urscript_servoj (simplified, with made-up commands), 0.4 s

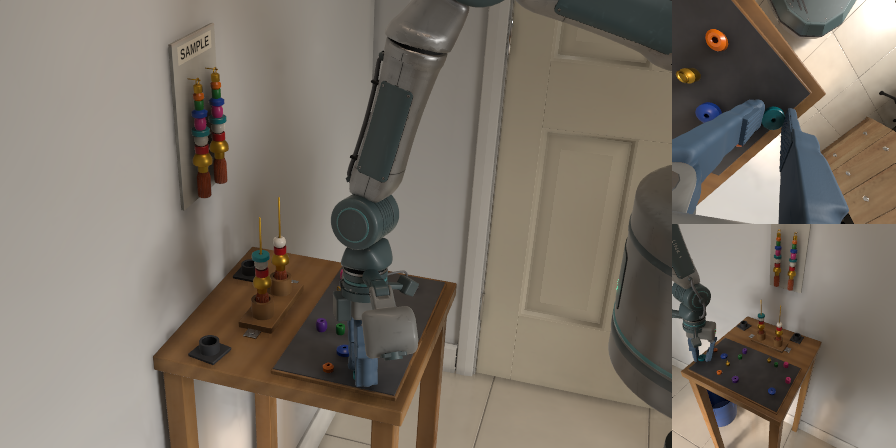R joints -29 64 102 27 17 -40, 458 273 830, -9 10 -99, -68 72 14, 26. Torso joints 364. Base. Camera -44 1178 1609, 47 -76 -45, -85 -53 1
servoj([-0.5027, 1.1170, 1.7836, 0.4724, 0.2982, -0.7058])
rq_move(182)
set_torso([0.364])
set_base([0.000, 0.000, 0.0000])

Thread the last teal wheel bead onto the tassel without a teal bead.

servoj([-0.4535, 0.9900, 1.8053, 0.3526, 0.3950, -0.6029])
rq_move(192)
set_base([0.000, 0.000, -0.0001])
